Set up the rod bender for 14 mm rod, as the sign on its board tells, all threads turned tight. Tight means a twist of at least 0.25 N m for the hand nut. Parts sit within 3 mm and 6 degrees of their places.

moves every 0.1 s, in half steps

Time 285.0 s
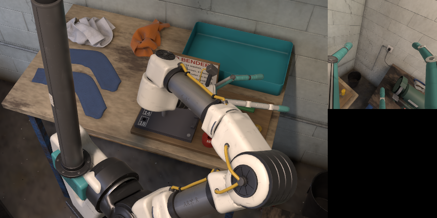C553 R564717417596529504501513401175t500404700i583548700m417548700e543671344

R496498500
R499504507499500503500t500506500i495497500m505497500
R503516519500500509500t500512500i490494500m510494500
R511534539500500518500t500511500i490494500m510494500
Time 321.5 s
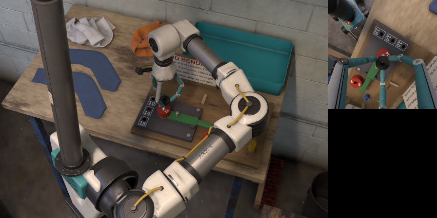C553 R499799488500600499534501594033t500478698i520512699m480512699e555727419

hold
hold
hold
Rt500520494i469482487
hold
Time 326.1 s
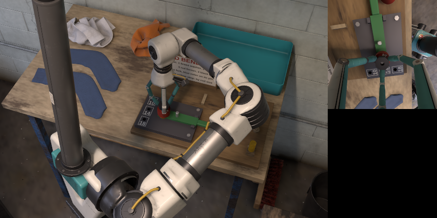C553 R499806489500600500411500454033t500477698i519512699m480511699e552717419

R496498497499616498500
R497500499498614501500
R497500499500614500500
R496500497500614500500
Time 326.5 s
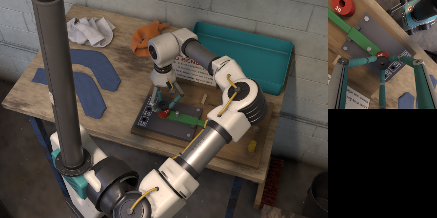C553 R499806489500600500403500523033t500477698i519512699m480511699e550713419

R497500499499610498500
R497500499500580500500i470483487m533485487
R497500499500542500500
hold
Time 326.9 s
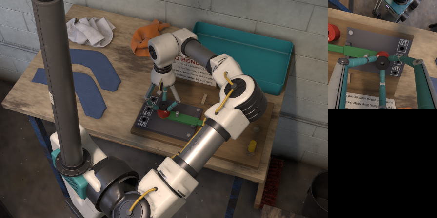C553 R499806489500600500421500562033t500477698i520512699m480512699e549709418

hold
hold
R496498500500498500500t500517495i475487490m526486489
R495498498500496500500t500506498i490495497m510494497
R495498498500494500500t500499500i501500500m500501500
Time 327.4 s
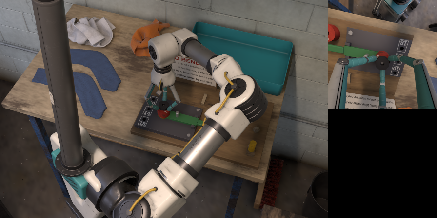C553 R499806489500600500421500561035t500476698i520512699m479512699e549709418

R495498498500486500500t500499500i501500500m500501500
R496498500499450498500t500499500i502501500m500501500
R496498500500410500500t500498500i502501500m499501500
R496498502500382500500t500495500i505503500m496503500
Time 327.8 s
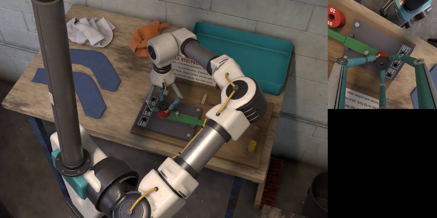C553 R498806488500600500404500529041t500473698i522513699m477514699e549711419

R498498501500370500500t500493500i506503500m494503500
R498498501500368500500t500495501m496502500
R497498499500368500500t500499501m498500500
R498498501500368500500
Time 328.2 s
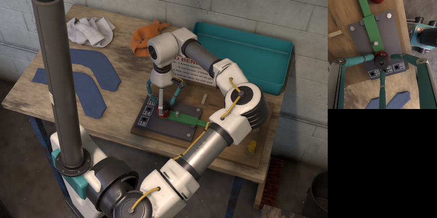C553 R498806488499600500413499451052t500468699i528516699m472516699e552717419

R498498501500366500500
R498498501500366500500e505522504
R498498501502368499500
R497498499502368499500
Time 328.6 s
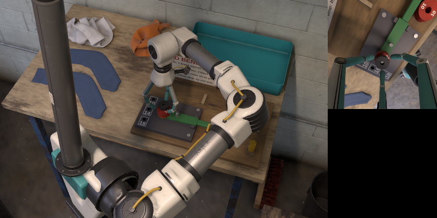C553 R499806488500600500477500403051t500468699i528516699m472516699e553721420

R497500499500368500500
R497500499500366500500
R497500499500366500500
R496498500500366500500
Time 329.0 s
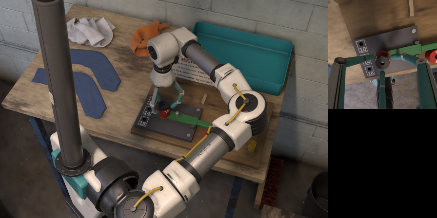C553 R499806488500600500555500417051t500468699i528516699m472516699e554726420

R496498500500368500500
R496498502500368500500
R498498501500368500500e503514501
R497498499500368500500
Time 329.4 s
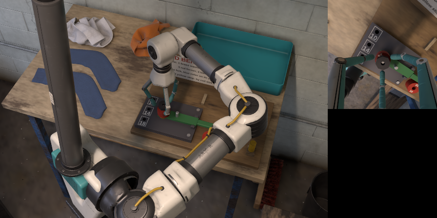C553 R499806488500600499599500483051t500468699i528516699m472516699e555729420

R497498499500366500500
R497500499500366500500
R498498501500366500500
R496498502500368500500
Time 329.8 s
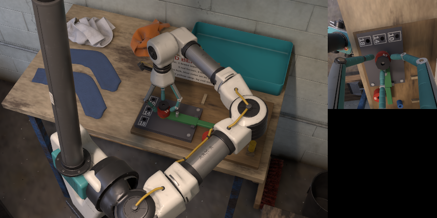C553 R499806488500600500579500561051t500468699i528516699m472516699e555732420

R496498502500368500500
R497500499500368500500
R497498499500374500500
R497498499500412500500
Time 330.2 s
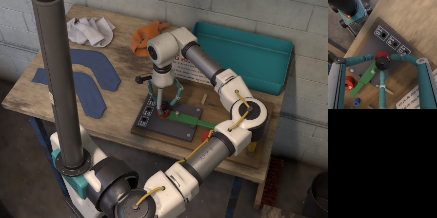C553 R499806488500600500513500599051t500468699i528516699m472516699e556735420

R497498499500456500500
hold
hold
hold
R496500502t500503500i498499500m502499500
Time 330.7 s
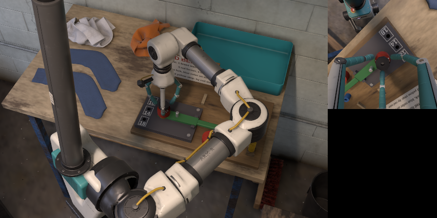C553 R499806488500600500502500600051t500468699i528516699m472516699e556735420

R497500504500504500500t500508500i494496500m507496500e498494501
R497500504500508500500t500511500i490494500m510494500
R498498501500510500500t500502500i497498500m503498500
R497498499500512500500t500509497i490494497m511494496
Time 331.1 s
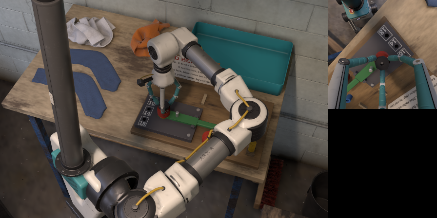C553 R499806489500600500506500600037t500475700i521512699m478513700e556734420

R496500502500518500500t500517494i481489493m521488492
R496498502499534498500t500522493i475486490m526484490
R496498502499554498500t500517495i479489493m520486493
R496498500500586500500t500519494i477488491m522485491
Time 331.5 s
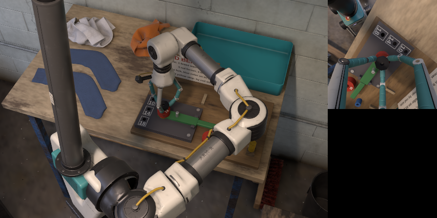C553 R499806489500600500530500595033t500477699i520511698m480512699e555734421

R496498500500612500500t500521493i474487490m525483489
R497498499500626500500t500519494i478488492m523485491
R496498502500632500500t500515496i482490494m519487493
R497498499500634500500
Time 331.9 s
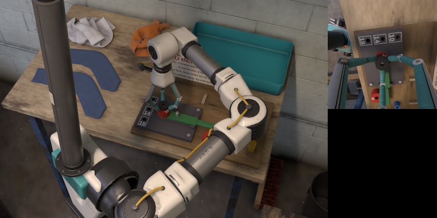C553 R499806489500600500588500548033t500477698i519511698m480513699e555732421

R497498499500634500500m519486493e497482499
R496498500500634500500
R496496500499634498500
R496498500500634500500t500516495i479489492m520485492
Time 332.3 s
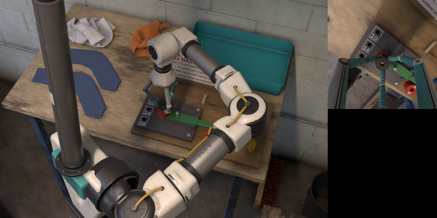C553 R499806489500600500595500468033t500478698i520511699m480513699e555729420

R496498500500634500500t500518494i476487490m523483490
R496496500500634500500t500521493i473485489m526481489
R496496500500634500500t500522493i472484488m527480488
R496496500500634500500e496478497
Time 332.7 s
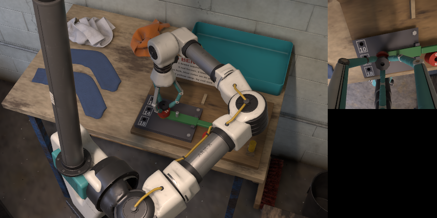C553 R499806489500600500541500409033t500478698i520511698m480512699e554727420

R495496498500634500500
R496496500500634500500
R496496500500634500500
R496496500500636500500
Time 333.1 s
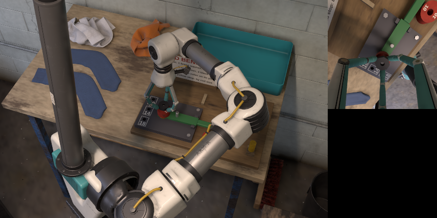C553 R499806489500600500460500408033t500478698i520511698m480512699e553722420

R494496501500636500500
R494496501500634500500
R494496501500634500500
R494496501500634500500e487468497
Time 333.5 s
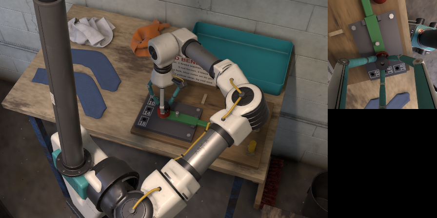C553 R499806489500600500405500467033t500477698i520511698m480512699e552718419

R496496500500634500500i471486488m526481488
R496496502500634500500
R496496502500626500500
R496496502500588500500
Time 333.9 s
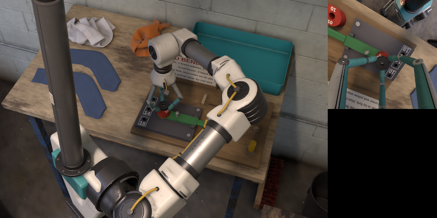C553 R499807489500600500410500544033t500477698i519511698m480511699e550712419

R496496502500546500500
hold
hold
hold
R496496502500496500500t500517495i479489492m521486492
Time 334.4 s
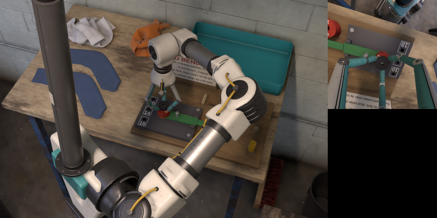C553 R499807489499600500416500555033t500477698i519511698m480511699e549711419

Rt500506499i493496498m507495498
R496498502500494500500t500499500i501500500m499500500
R496498502500486500500t500499500i501501500m499501500
R496498502500450500500t500499500i501501500m499501500
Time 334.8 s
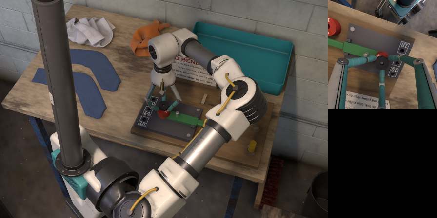C553 R499806489499600500414500552037t500474699i521512699m478512699e549712419

R498498501500408500500t500499500i502501500m499502500
R497500499500380500500t500495500i505503500m495503500
R497500499500370500500t500494500i505503500m495503500
R497500499502368499500t500496500i504502500
